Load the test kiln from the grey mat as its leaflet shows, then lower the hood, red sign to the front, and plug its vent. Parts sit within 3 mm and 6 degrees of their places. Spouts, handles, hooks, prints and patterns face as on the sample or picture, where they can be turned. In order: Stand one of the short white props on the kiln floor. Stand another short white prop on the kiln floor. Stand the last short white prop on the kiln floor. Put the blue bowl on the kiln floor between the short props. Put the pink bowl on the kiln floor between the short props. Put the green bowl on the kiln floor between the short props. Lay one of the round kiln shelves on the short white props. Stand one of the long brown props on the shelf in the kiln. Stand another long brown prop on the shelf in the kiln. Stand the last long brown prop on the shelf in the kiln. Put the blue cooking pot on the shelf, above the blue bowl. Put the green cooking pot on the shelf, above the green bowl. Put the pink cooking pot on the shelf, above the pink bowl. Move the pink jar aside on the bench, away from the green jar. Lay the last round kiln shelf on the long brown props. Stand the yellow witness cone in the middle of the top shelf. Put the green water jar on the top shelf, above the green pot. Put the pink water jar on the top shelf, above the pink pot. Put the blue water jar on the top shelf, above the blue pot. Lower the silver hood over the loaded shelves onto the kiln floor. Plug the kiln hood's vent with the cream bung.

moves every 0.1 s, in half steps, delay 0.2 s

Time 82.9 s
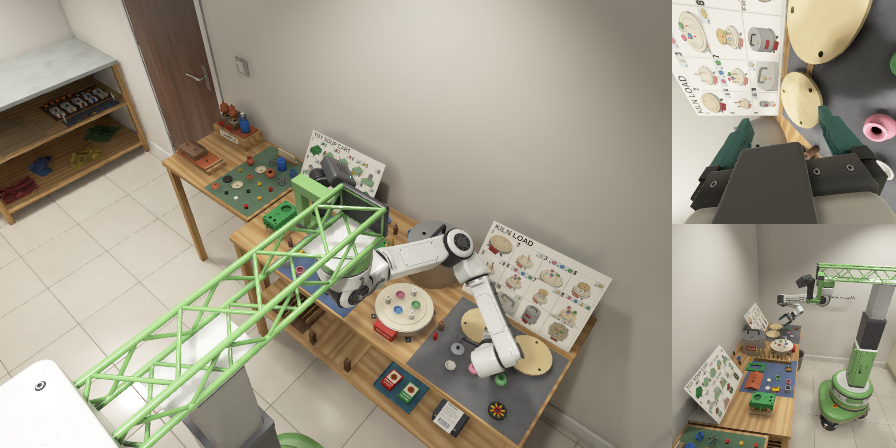C545 R621844459538553576485585449094e581765481

R579516437528512494500e523530384
R569520445530514492500e513536384
R548524460528512492500
R528526478524510494500
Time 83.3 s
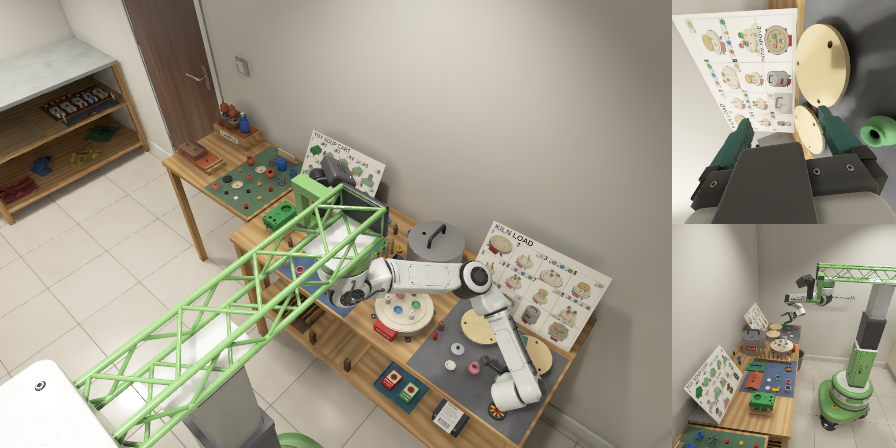C545 R638846446547533582487594469094e586772455

R510532494514508498500
R500534500
R500522500500502500500
hold
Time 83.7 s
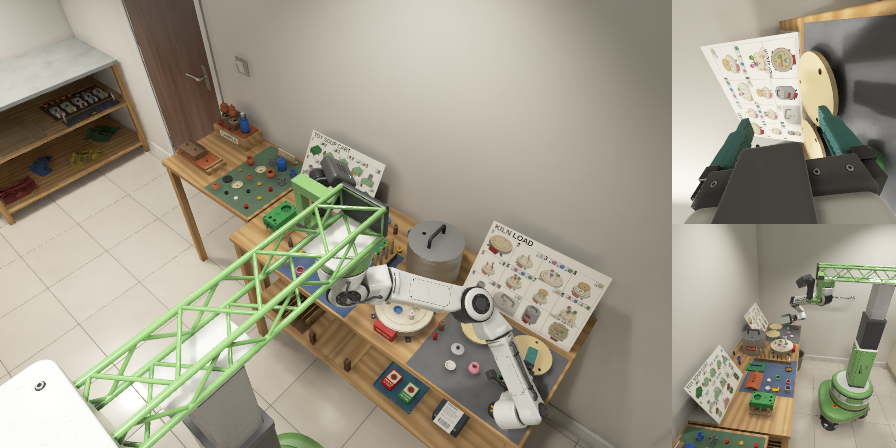C545 R641854443552522583488597481094e584779445

hold
R498500502
hold
hold
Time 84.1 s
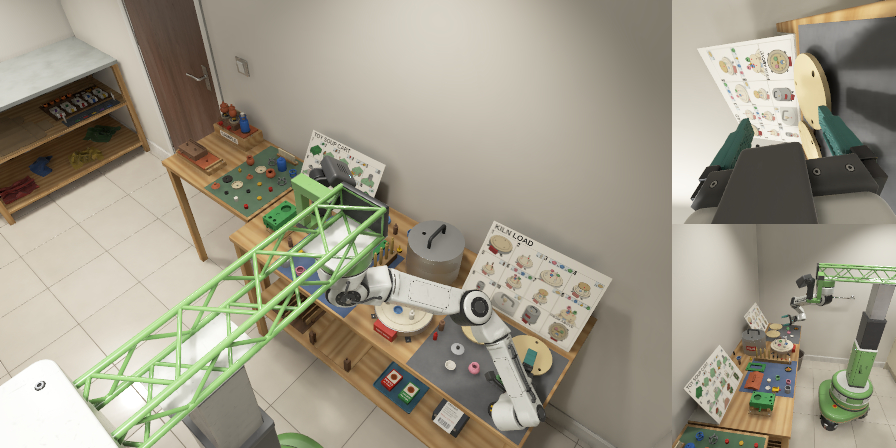C545 R641854443552522583488597481094e584780445

hold
R500516500
R502530502
R502534504500498500500
R504528508
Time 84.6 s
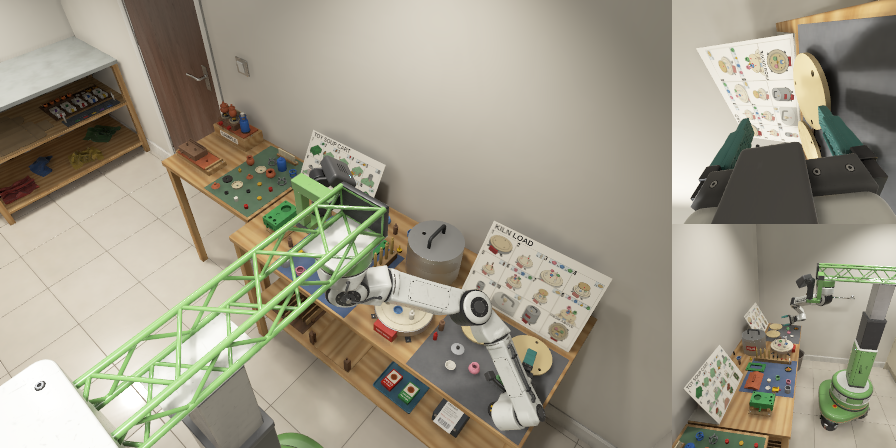C545 R642856443552522583488597481094e583782444

R506518512
R510506516
R512500518
R510500516
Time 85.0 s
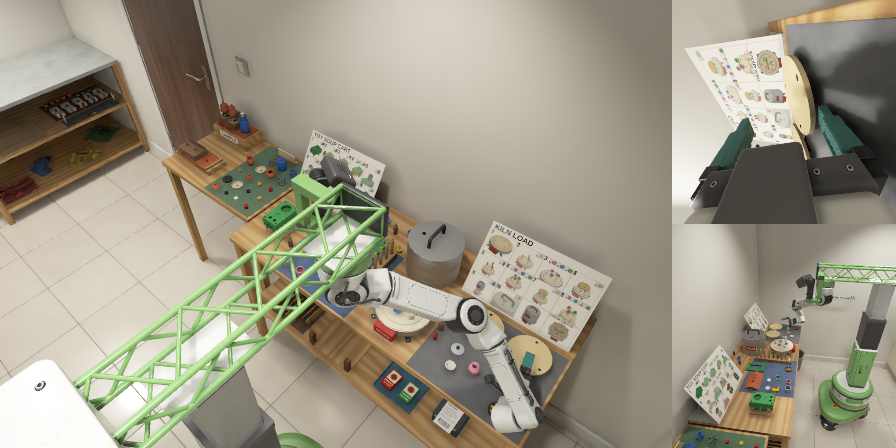C545 R643861445551522583488597481094e581786443

R506498510
R502498504
hold
R500498500500500498460
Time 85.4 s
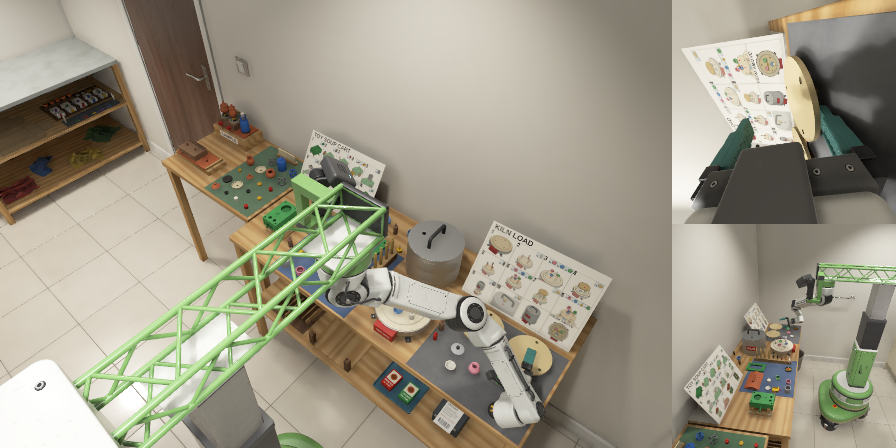C545 R645861448551522583488597481094e582785444

R500498500500500498460
R500500500500500500460
hold
hold
R498498500500500500460
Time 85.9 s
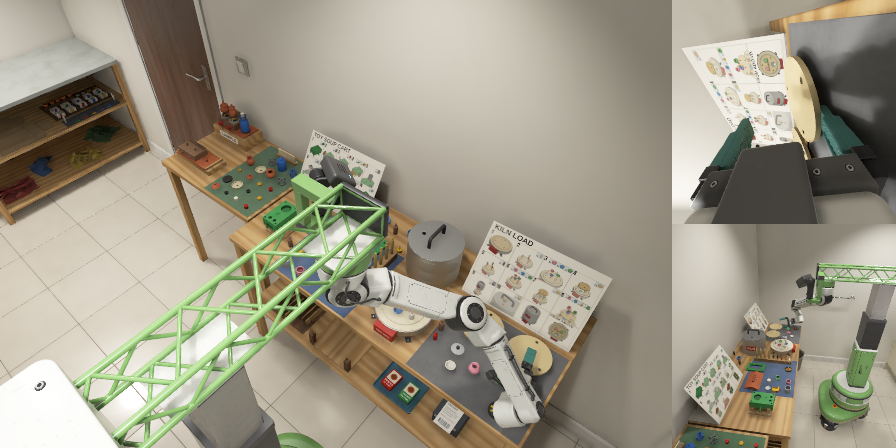C545 R645861448551522583488597481093e582786444

R500498500500500500460
R500498502500500500460
R500500500500500500460
R500500500500500500460
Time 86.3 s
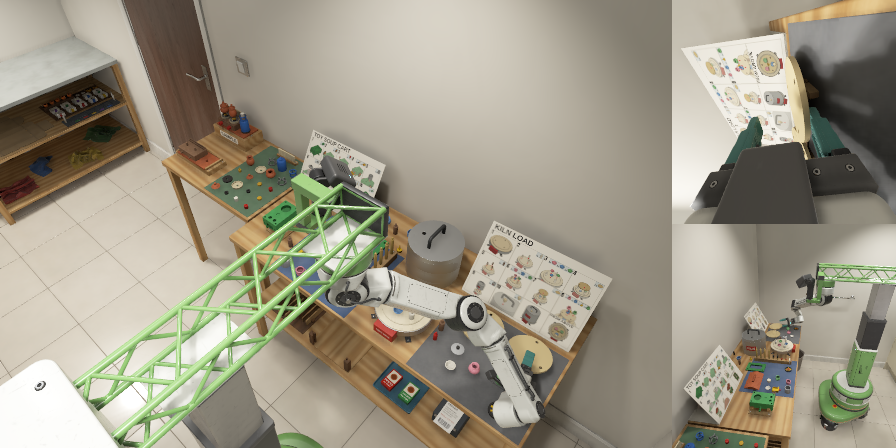C545 R645861448551522583488597481058e582785444

R500500500500500500460
R500498500500500500465
hold
hold
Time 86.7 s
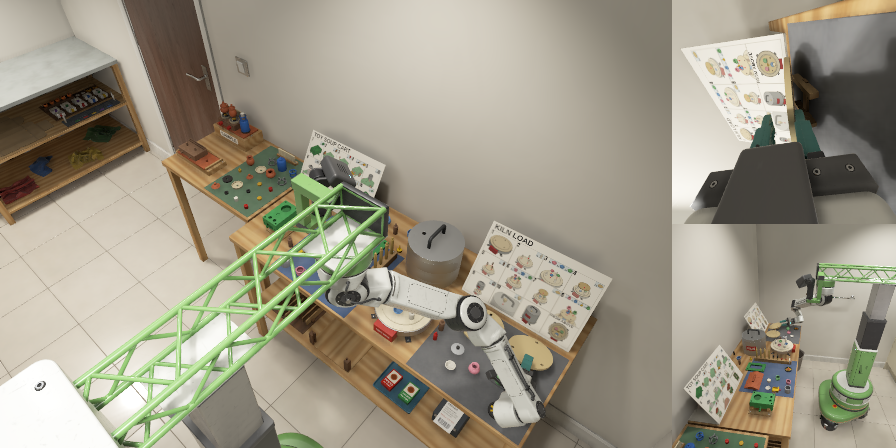C545 R645861448551523583488597481022e582785444

hold
hold
hold
hold
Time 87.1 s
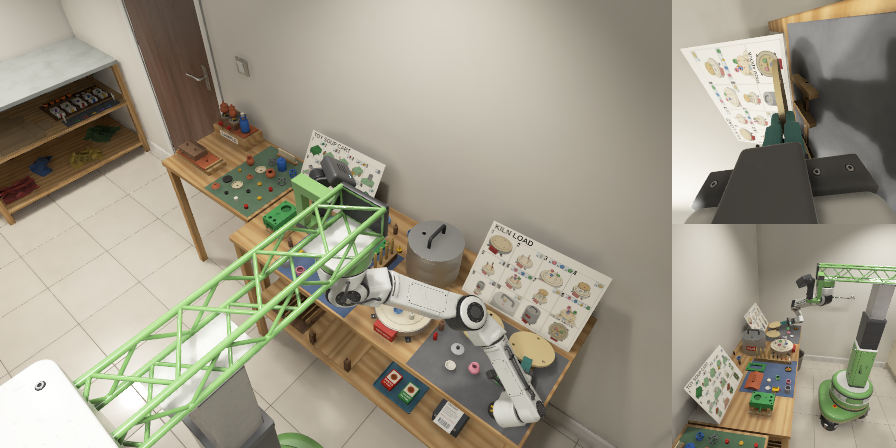C545 R645861448551523583488597480008e582785444

hold
hold
R498496500
hold
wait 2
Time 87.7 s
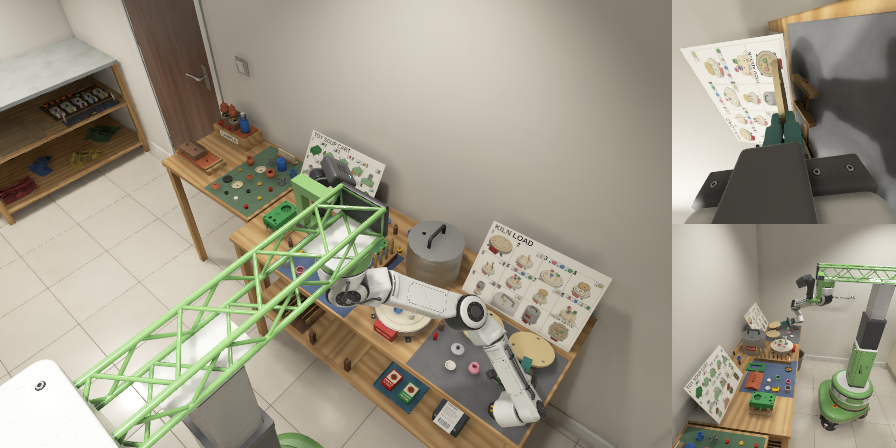C545 R645861448551523583488597480008e582785445

R500492498506500496500
R498484496512500492500
R494474492518500488500
R494468490522500486500e496504462
R494468490522500486500
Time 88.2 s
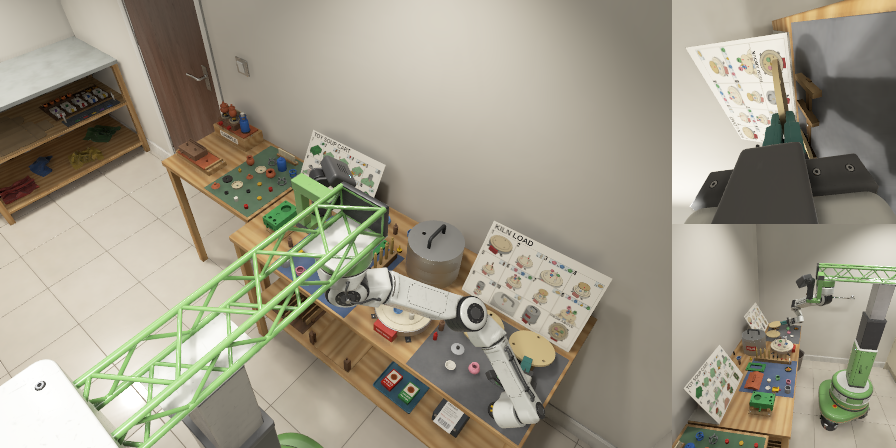C545 R644859447552517584491599485008e581786442

R496468492520500488500
R496460494512500494500
R496446492506500498500
R494432482502500498500
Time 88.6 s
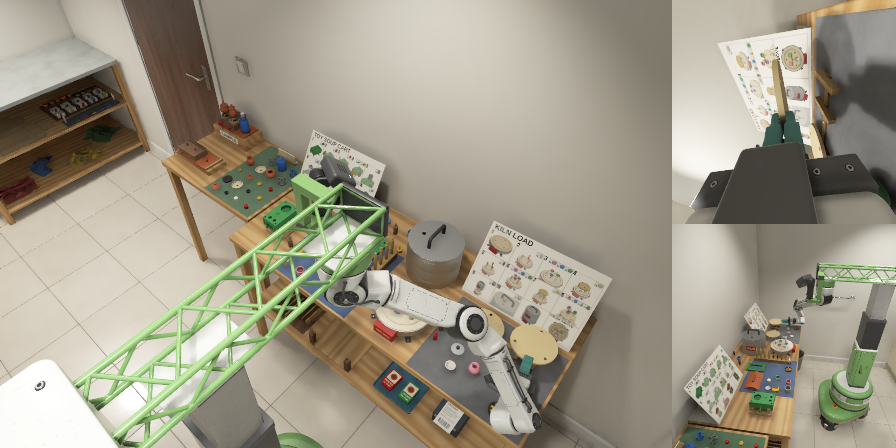C545 R643852446552500585500600500008e581785437

R490428468e526438490
R488440462e520436464
R488458462e512454452
R490486472e500484466
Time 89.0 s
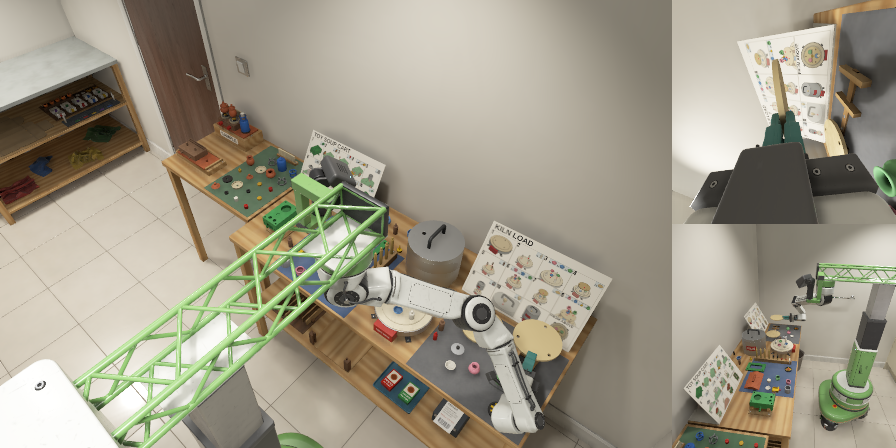C545 R641837439553500585500600500008e587773436

R494506482e494508478
R498508492
hold
hold
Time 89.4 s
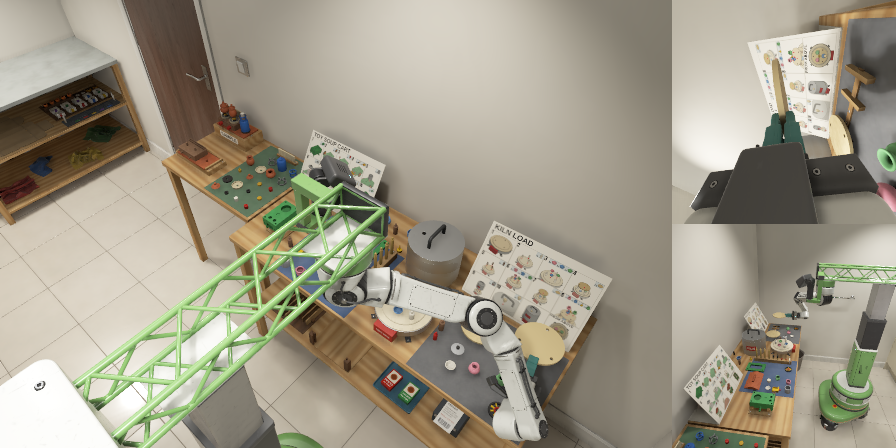C545 R640837435553500585500600500008e586771431

hold
B500504500
B499510500
R498498500502500498500 B497517500
R498498500 B497524501
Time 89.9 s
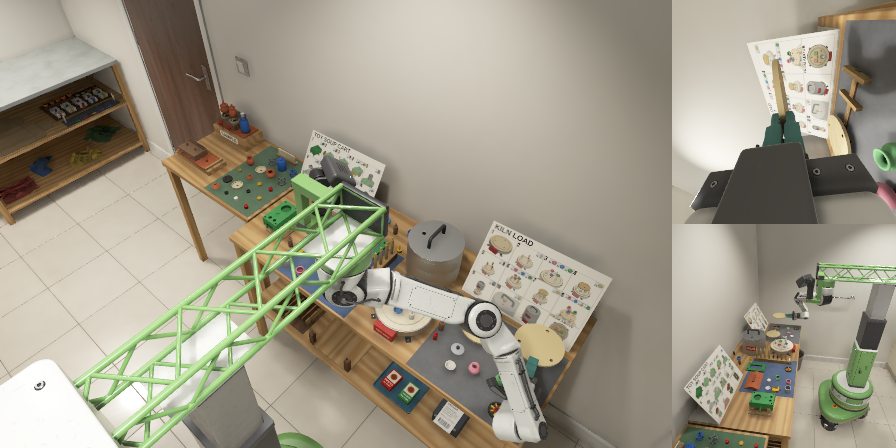C545 R639837436553500585500600500008e585771432

B496530501
B495536501
B495541501
B494546501
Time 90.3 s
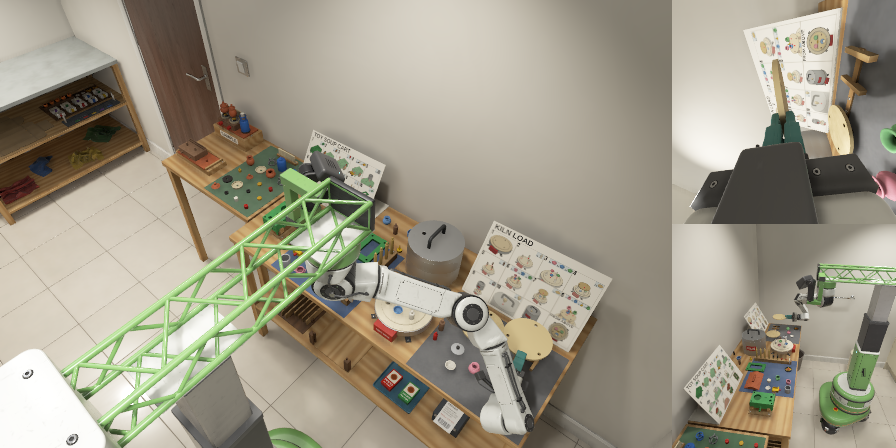C545 R627837444552499585501600501008e573772440

B493551501
B493554501
B493557501
B492559502
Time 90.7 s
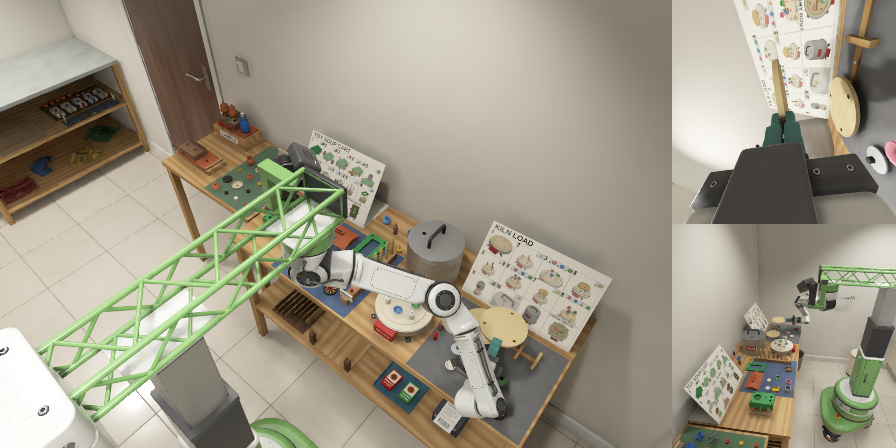C545 R611837456552499585501600501008e555772453

B492560502
B492560501
B492560501
B493559502
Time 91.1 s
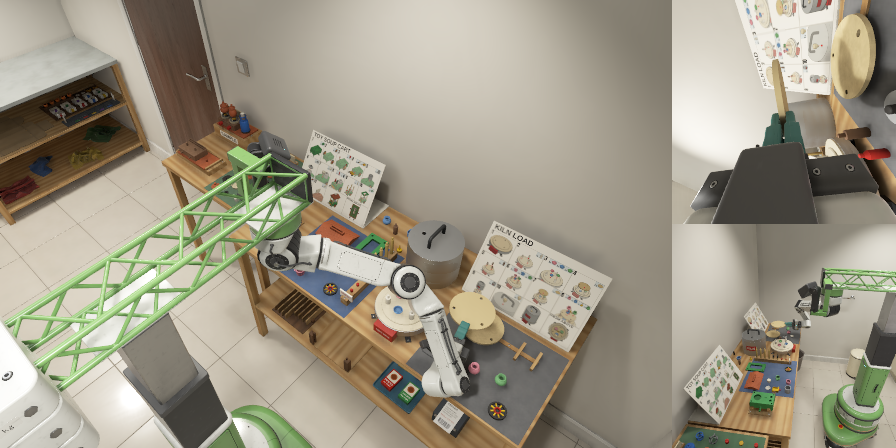C545 R589837472552499586501600501008e533772470

B493556501
B493553501
B493550501
B494546501
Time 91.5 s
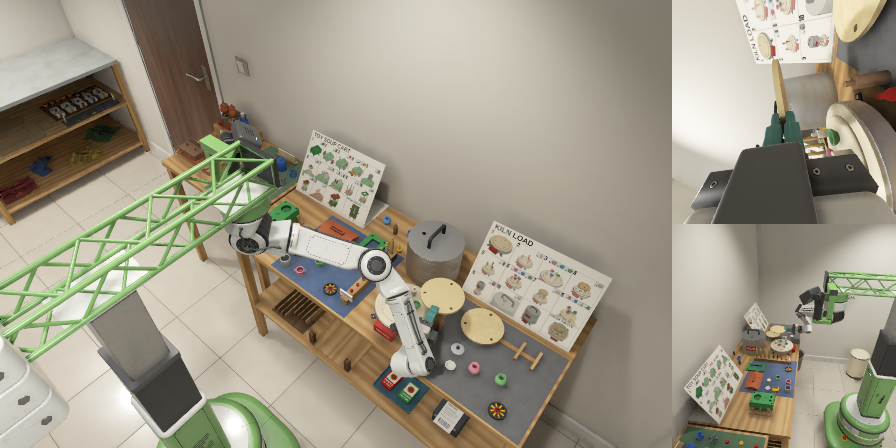C545 R565837490551499586501600501008e511772485

B495540501
B496534501
B496529501
B497522501
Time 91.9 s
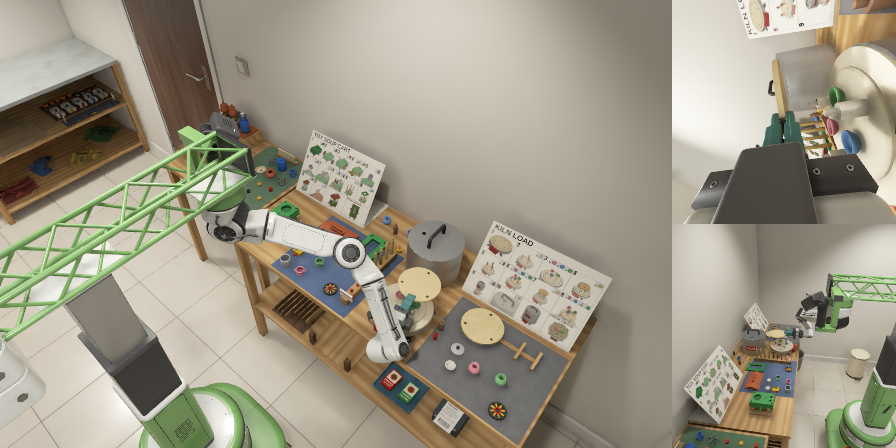C545 R551837500551499586501600501008e496772496

B498515500
B499508500
hold
hold
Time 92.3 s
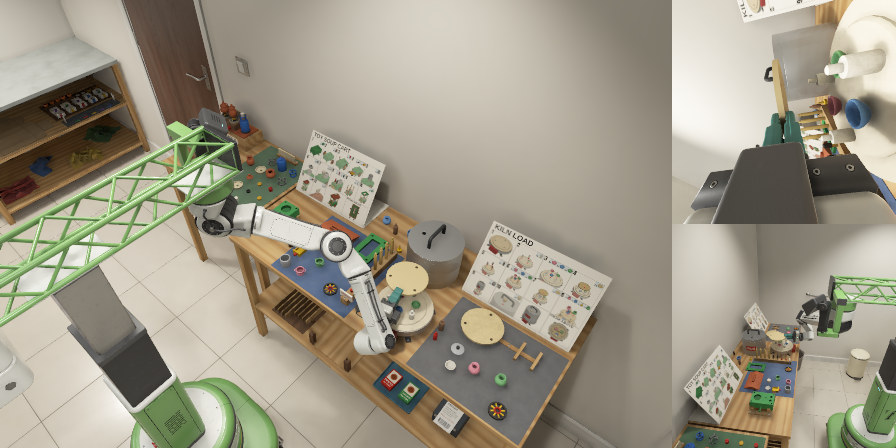C545 R544837505551499586501600501008e490772500

hold
hold
hold
R498486492
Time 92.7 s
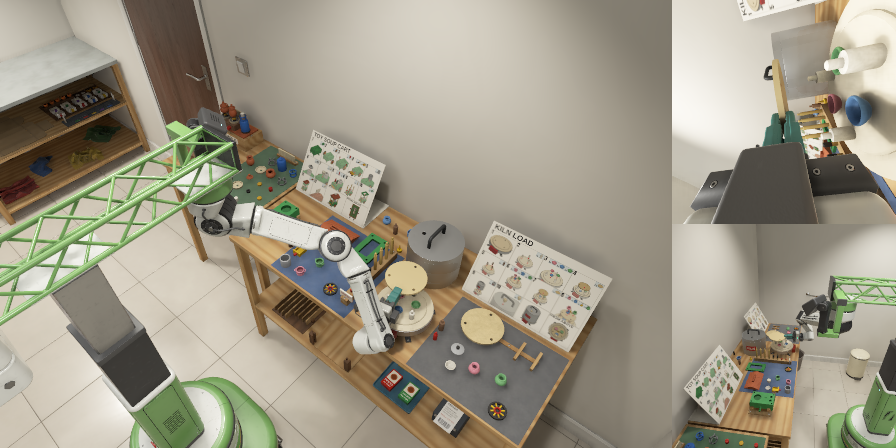C545 R543837505551499586501600501008e490772500

R498478480502502500500e502478490
R496492460500504500500e498492468
R493516444e486518450
R493534448502502500500e476538450
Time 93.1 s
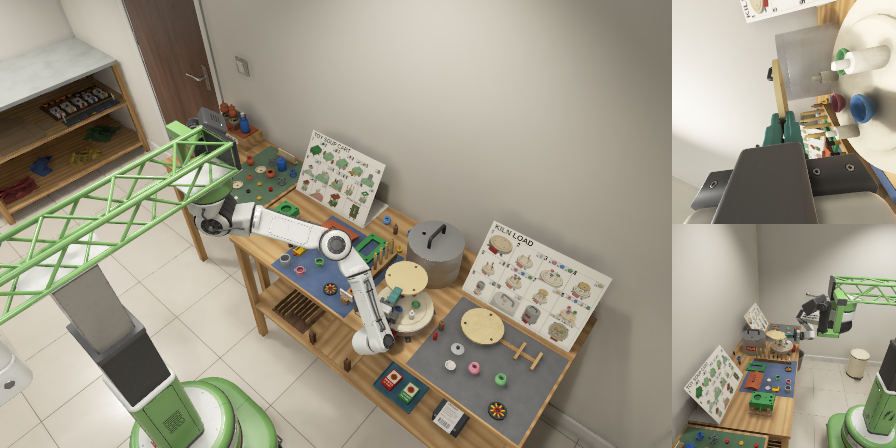C545 R543835501552500585500600500008e490769497

R496544466502504500500e474544460
R498544484e476540474
R498534494e482532484
R500518500e488516492
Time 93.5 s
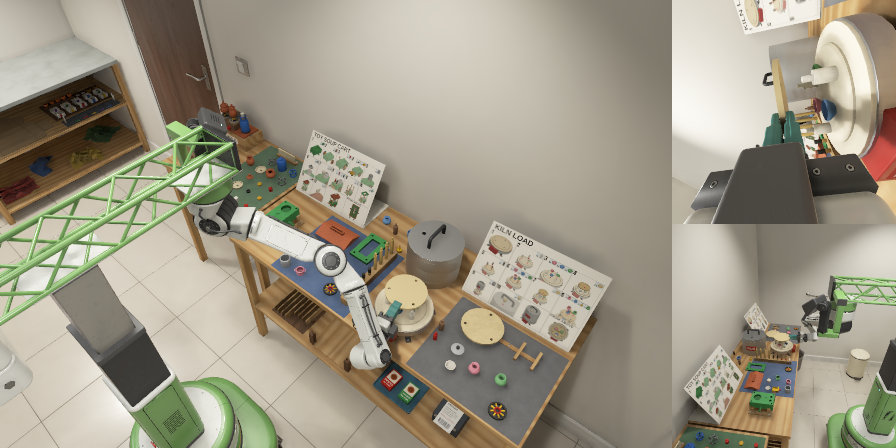C545 R542844493554500584500600500008e485778488

hold
hold
hold
hold
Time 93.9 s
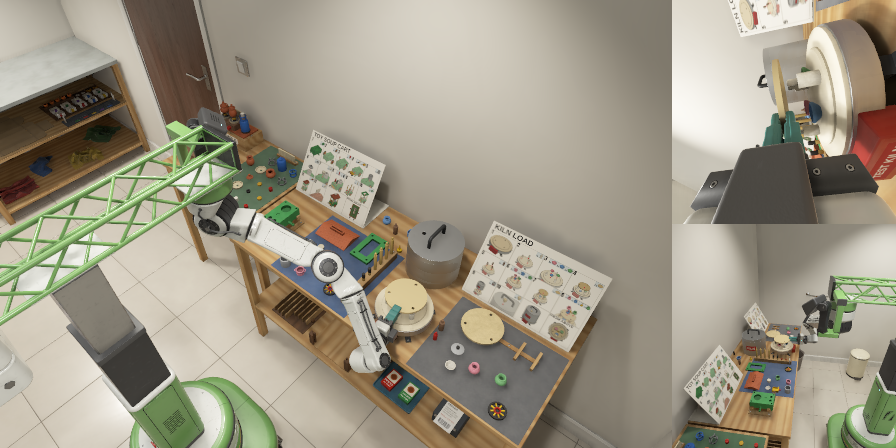C545 R542846493554500584500600500008e484781487

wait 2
R498500500
R498504500
R496508500
R498508502502498498500
R498508500
R498508500500500498500
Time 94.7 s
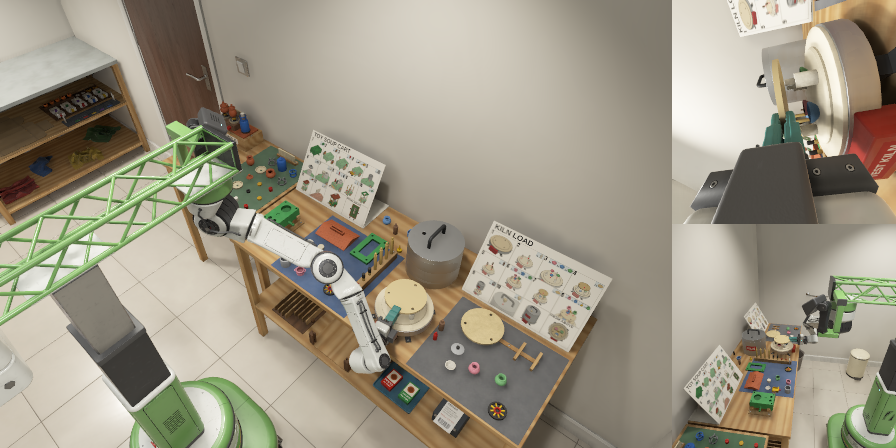C545 R542848493554500584500600500008e483782486

R500508500
R500510500
R500510500
R500508500
